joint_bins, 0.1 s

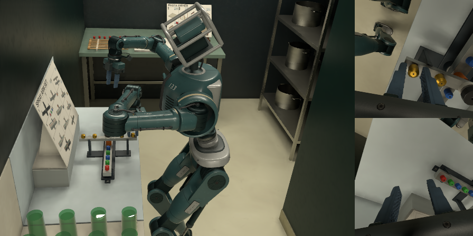R joints 104 75 -86 121 101 -94 4, 382 -301 216, 12 11 -99, -68 73 0, 44. L joints 94 17 -94 125 92 -85 28, 283 9 114, 0 0 -100, 98 18 0, 25. Torso joints 370. Base. Camera 311 1460 1043, -13 -86 -50, -99 12 6

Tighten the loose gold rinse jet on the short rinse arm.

128 128 128 128 128 128 128 102 129 128 127 128 128 129 174 58 128 128 128 128
